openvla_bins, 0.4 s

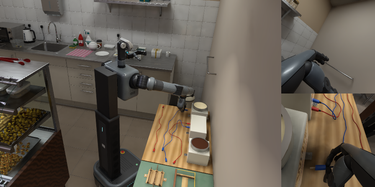R 428 166 2205, 34 66 67, -65 68 -34, 0, tips 17 36 107, 24 53 109, 6 44 67, -13 41 60. L 19 -390 2326, 85 45 -28, -53 72 -44, 96, tips 17 13 122, 29 -106 123, 6 -107 125, -18 -107 121. Base. Camera 1254, 3 -87 -49

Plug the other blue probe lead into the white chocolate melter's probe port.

139 129 127 128 129 126 0 128 128 128 128 128 128 128 128 128 128 128 128 128 128 128 128 128 128 255 128 128 128 128 128 128 128 128 128 128 128 128 128 128 128
